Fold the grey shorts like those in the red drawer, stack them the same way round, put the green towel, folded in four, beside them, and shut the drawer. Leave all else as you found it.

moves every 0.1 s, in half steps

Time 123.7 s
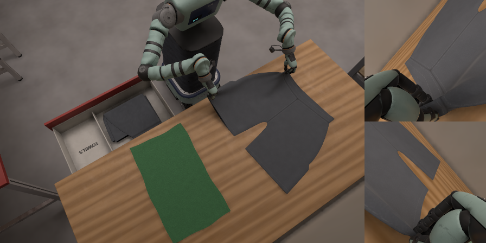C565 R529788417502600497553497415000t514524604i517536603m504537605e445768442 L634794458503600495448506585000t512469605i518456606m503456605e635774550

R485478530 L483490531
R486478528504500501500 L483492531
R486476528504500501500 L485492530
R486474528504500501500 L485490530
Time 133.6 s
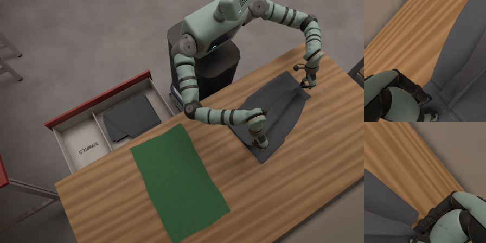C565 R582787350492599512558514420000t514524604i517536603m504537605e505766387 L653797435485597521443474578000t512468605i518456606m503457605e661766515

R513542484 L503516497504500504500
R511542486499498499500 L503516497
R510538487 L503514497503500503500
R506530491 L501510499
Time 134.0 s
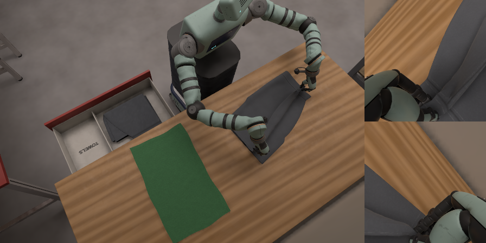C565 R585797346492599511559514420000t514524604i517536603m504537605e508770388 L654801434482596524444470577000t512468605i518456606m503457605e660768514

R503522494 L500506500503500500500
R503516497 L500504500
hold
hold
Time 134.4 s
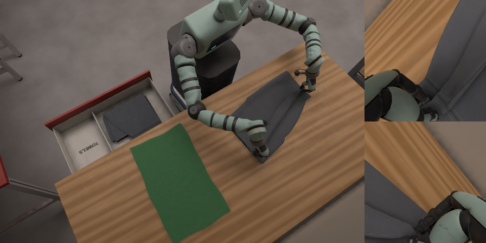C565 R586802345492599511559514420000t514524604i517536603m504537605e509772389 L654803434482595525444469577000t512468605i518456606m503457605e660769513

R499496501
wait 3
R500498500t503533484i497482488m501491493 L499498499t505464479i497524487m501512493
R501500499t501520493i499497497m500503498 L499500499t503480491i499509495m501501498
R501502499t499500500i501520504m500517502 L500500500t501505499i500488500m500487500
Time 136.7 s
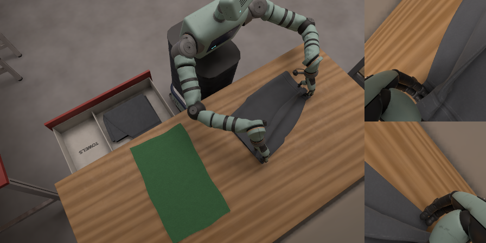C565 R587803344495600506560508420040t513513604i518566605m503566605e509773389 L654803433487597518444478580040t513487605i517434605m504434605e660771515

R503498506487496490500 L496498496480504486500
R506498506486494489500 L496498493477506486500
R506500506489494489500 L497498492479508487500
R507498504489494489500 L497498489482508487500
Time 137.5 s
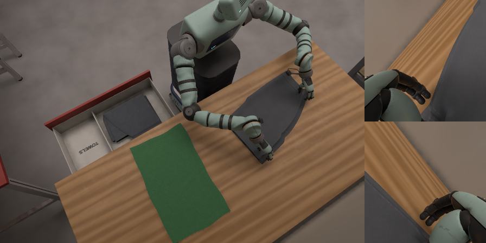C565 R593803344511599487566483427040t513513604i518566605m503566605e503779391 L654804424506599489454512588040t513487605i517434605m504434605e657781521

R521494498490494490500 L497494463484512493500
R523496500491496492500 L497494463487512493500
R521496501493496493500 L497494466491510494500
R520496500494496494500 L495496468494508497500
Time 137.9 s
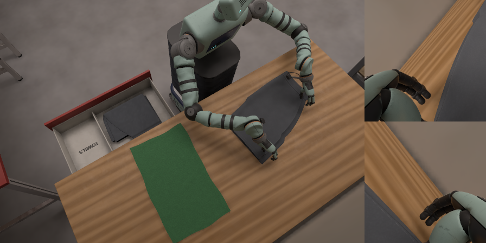C565 R598803343517597482567475430040t513513604i518566605m503566605e505780391 L654803416509598481462521590040t513487605i517434605m504434605e656783517

R520494500496496496500 L495496468496508499500
R520496500496496496500 L495496468497508500500
R520496500496496496500 L495496468497508500500
R518496501 L495496468497508497500
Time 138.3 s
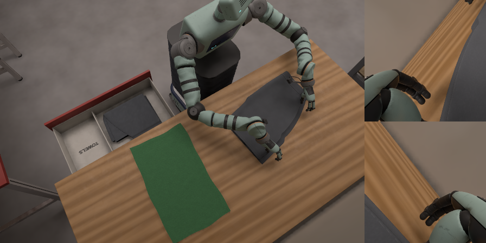C565 R603803343520596480569472433040t513513604i518566605m503566605e509780392 L653803408508597478468523592040t513487605i517434605m504434605e654783511

R518496501497498497500 L494496469497506497500
R520496500497498497500 L494496469497506500500
R518494498497498497500 L495496468
R518494498 L495496468500502500500
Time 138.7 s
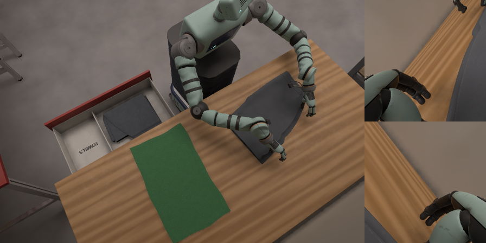C565 R608802342522595479569469435040t513513604i518566605m503566605e512779393 L653803400507597477472524593040t513487605i517434605m504434605e652783505

R518494501 L495492468500502500500
R518490501 L497490469
R518488498 L498488470500500500500
R518484498 L498484470501500501500
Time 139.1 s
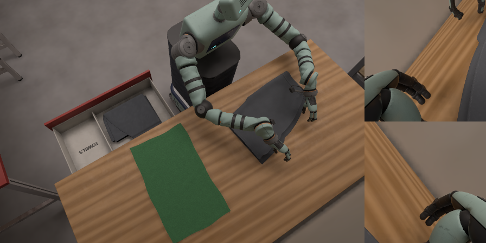C565 R612801342522595479569469435040t513513604i518566605m503566605e517777394 L652802393507597478472523593040t513487605i517434605m504434605e650781497

R514482500 L498484473503500500500
R513482501 L496484479503500500500
R508488500 L498486484
R504490501 L499490490
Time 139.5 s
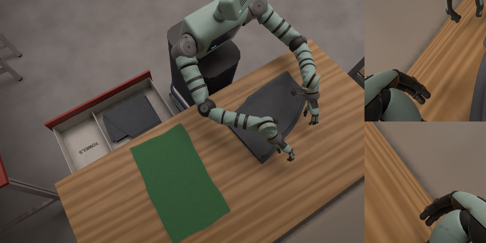C565 R615799341522595479569469435040t513513604i518566605m503566605e521775394 L652799388506598480472521594040t513487605i517434605m504434605e648778491

R503492503 L499492496500500500500
R500494503
hold
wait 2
R496494504500496500500t500497500i500502500m500502500 L503490514500496500500t500502500i500497500m500497500
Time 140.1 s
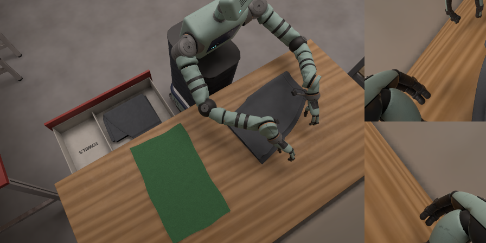C565 R616798341522595478569469435040t513513604i518566605m503566605e522775394 L652799387506598480472521594040t513487605i517434605m504434605e647777490

R493492507501492501500t500492500i500508500m500508500 L507482527499494499500t500508500i500492500m500492500
R492490511503490503500t500486500i500513500m500513500 L510476538499492499500t500513500i500487500m500487500
R489488514503486503500t500487500i500512500m500512500 L512472548499488499500t500513500i500488500m500488500
R487486516504482504500t500492500m500508500 L513470558499486499500
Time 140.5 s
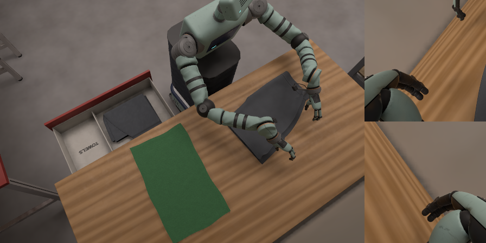C565 R614797343522596482575471440063t512501605i518577606m503577605e519774393 L655795395508597479466522591063t513498605i517423605m504423605e651777497

R486484517506482506500i500503500 L513470564497486500500
R486484520504480504500 L512478565499488501500
R487484521503478506500 L508484564500488500500
R487484518503480506500 L502492561499490499500
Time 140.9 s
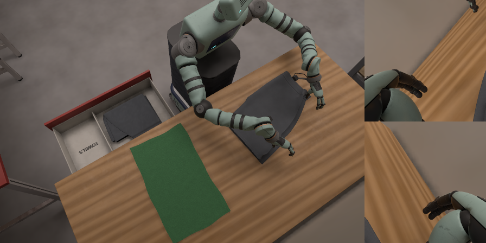C565 R612794347520597488584476452070t512498605i518580606m503581605e516773391 L658790409511597478457524587070t513502605i517420605m504420605e656777508

R489486520504480504500 L499498561499490499500
R490488521504480504500 L496502564499490499500
R489488523503480506500 L496504561499492499500
R489490523503480506500 L496506552499494499500
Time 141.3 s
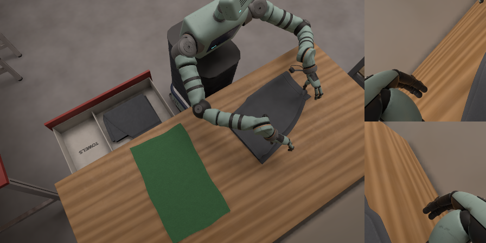C565 R610792351518598493592481465070t512498605i518580606m503581605e515771390 L658791422514596477451527583070t513502605i517420605m504420605e658778521

R490492521503478506500 L495510542499496499500
R492492523503478506500 L495514528
R493492524501480504500 L494520517499498499500
R493494524501480504500 L496528510496498499500
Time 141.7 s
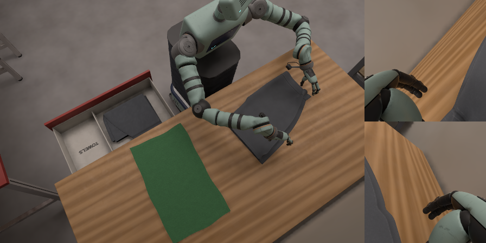C565 R608791356515599497597485480070t512498605i518580606m503581605e514770390 L657794429515596476450529582070t513502605i517420605m504420605e658780528

R492496526501480504500 L494534506
R495498526500480503500 L494528506499500499500
R495498526499480504500 L497518503
R495496528499478504500 L503508494499500499500
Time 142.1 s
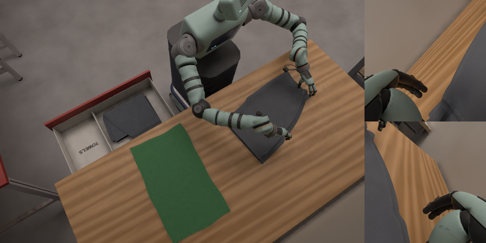C565 R607791362512599499599488496070t512498605i518580606m503581605e514770390 L656801430516595474450530581070t513502605i517420605m504420605e656785531

R495496528500478503500 L510500484
R496498527501480504500 L514498477
R497498528500480506500 L517498472
R499498530499480504500 L517498472
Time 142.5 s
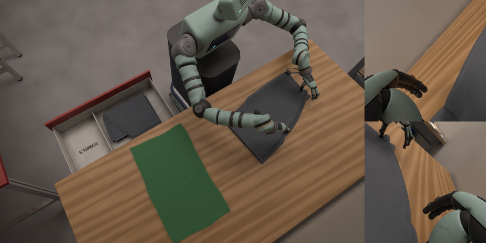C565 R607791368509600500599491512070t512498605i518580606m503581605e516770390 L660802425516595474450531581070t513503605i517420605m504420605e656785527

R499498530500480503500 L518496473
R497496531500478503500 L518496476t500499500
R497496531499478504500 L517496474
R499498533500480506500 L517496474
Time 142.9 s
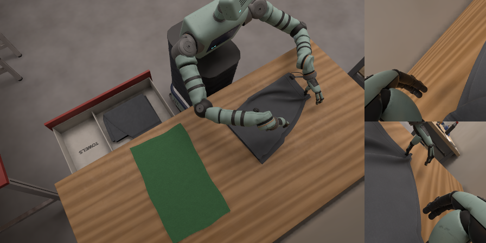C565 R606791375506600500596494528070t512498605i518580606m503581605e517770391 L664802419516595474450531581070t513503605i517420605m504420605e656785521

R500500531501480504500 L517496474
R500500531500478503500 L517496474t500498500
R500500534499478504500 L515494473
R502500535499480504500 L514492474500500500500
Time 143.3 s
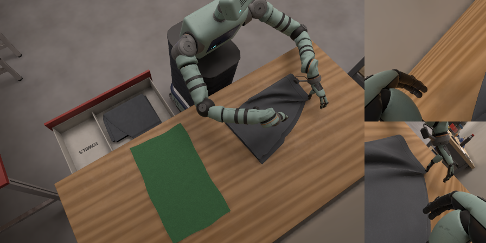C565 R607792382503600501590497544070t512498605i518580606m503581605e520770392 L668802412516595474450531581069t513501605i517420605m504420605e655784516

R502500535500480503500 L511488477
R500500531500482503500 L508480480501500501500t500501500
R500498525499484501500 L507474484504500501500
R500498520499488501500 L504474487
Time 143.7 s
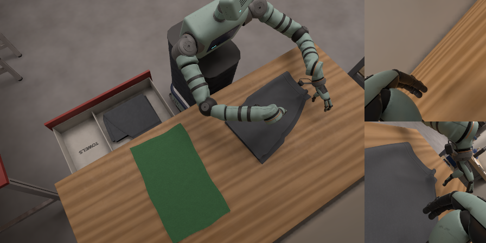C565 R608793388501600500584499555070t512498605i518580606m503581605e523770393 L671799408515596475450529581069t513501605i517420605m504420605e655781510

R502498516500492500500 L501480490501500501500
R500498508500496500500 L500488497
R497498503
hold
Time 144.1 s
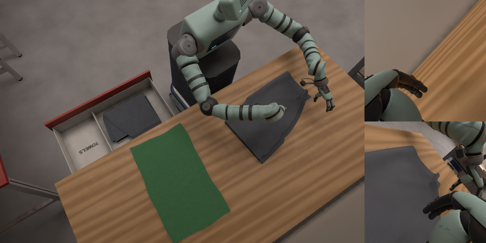C565 R608793390500600500581500559070t512498605i518580606m503581605e524770393 L671796406514596477449527582070t513502604i517420605m504420605e655779508

hold
L497496500
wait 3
R496496501
hold
hold
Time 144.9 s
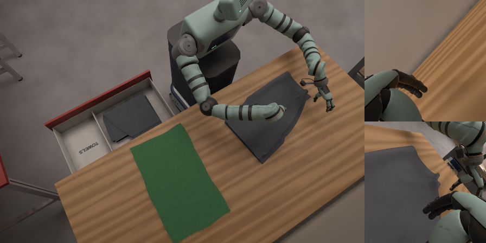C565 R608793390500600500581500559070t512498605i518580606m503581605e523770393 L671796406514596477449527582070t513502604i517420605m504420605e655779508

hold
L492492511503504500500
L483488520504508501500
L473484530506512503500
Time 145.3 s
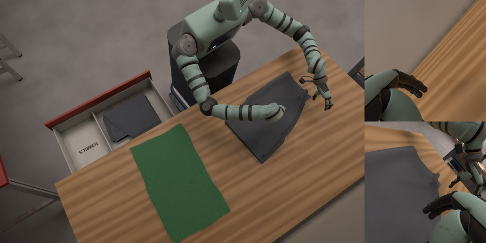C565 R608793390500600500581500559070t512498605i518580606m503581605e523770393 L669795409512597478453525584070t513502604i517420605m504420605e656779510

L465480538507518504500
L455476546510522504500e516478532
L451474550510524504500e517472534
L448474550510526504500e514476531
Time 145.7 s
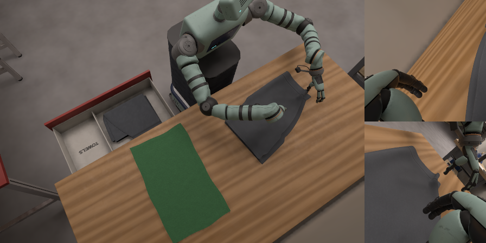C565 R608793390500600500581500559070t512498605i518580606m503581605e523770393 L659791419507598483467519593070t513502604i517420605m504420605e659774518

L445476547511528506500
L444480543510528504500
L444484540509526503500
L442488536510528504500
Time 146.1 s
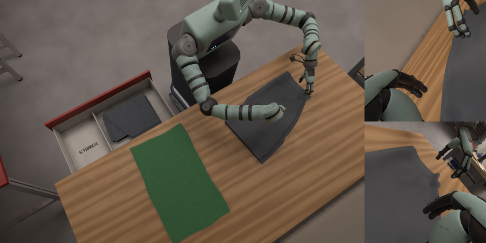C565 R608793390500600500581500559070t512498605i518580606m503581605e523770393 L647787429502599488486512598070t513502604i517420605m504420605e661770524

L444492532509528503500
L444494532507528501500
L441494532507528501500
L438494532507528501500
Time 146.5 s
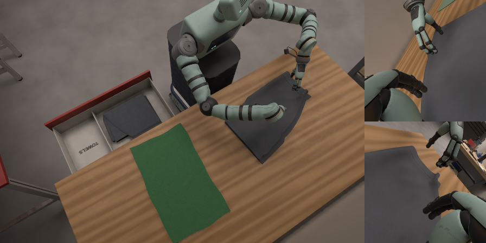C565 R608793390500600500581500559070t512498605i518580606m503581605e523770393 L635787436500600493508507599070t513502604i517420605m504420605e662767527

L438494529508528500500
L438494526507528499500
L435494523506528500500e497508483
L434496519504530501500
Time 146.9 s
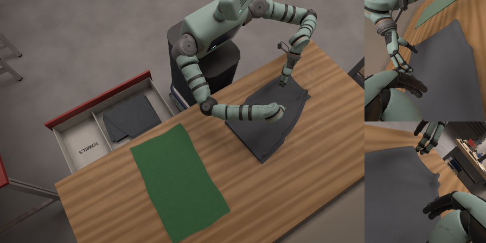C565 R608793390500600500581500559070t512498605i518580606m503581605e523770393 L621786441500600498529502596070t513502604i517420605m504420605e662767525

L436496513503530500500
L434496508503528500500
L434496502503528500500
L433498496503528500500
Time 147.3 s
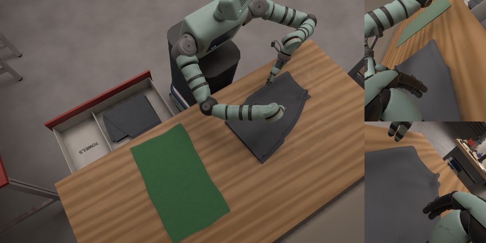C565 R608793390500600500581500559070t512498605i518580606m503581605e523770393 L607786442500600500549500587070t513502604i517420605m504420605e661767518

L432500492501528501500
L432502489500528500500
L431506488500528500500
L426510486499528501500e468530438
